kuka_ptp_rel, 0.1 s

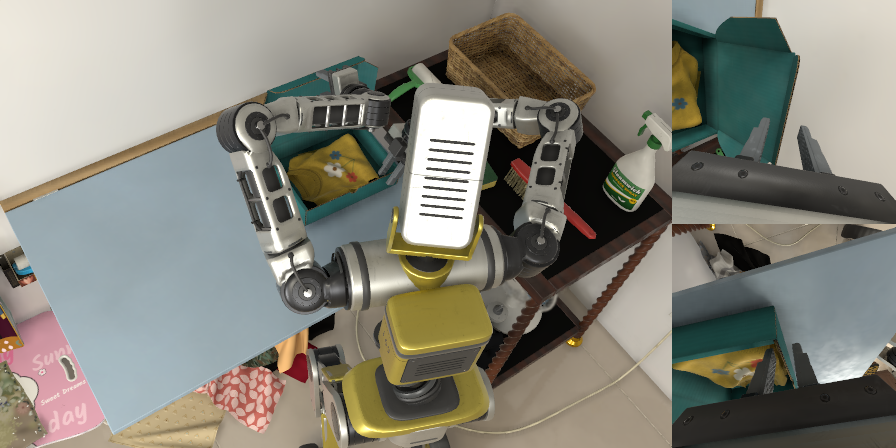R joints 105 33 -120 94 -51 54 112, 442 -70 60, -15 43 -89, -94 -34 -1, 24. L joints 135 16 -116 108 -113 83 18, 526 85 307, 84 28 -47, 45 13 88, 40. Torso joints 319. Base. Camera -592 379 1460, 54 -17 -82, -21 -98 7

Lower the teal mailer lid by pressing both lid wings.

R: PTP_REL {A1 1.26, A2 0.77, A3 0.06, A4 0.73, A5 -0.80, A6 0.64, A7 -0.79}
R: GRIP(28.4)
L: PTP_REL {A1 0.74, A2 1.69, A3 0.55, A4 0.22, A5 1.53, A6 -0.92, A7 -3.64}
L: GRIP(42.7)
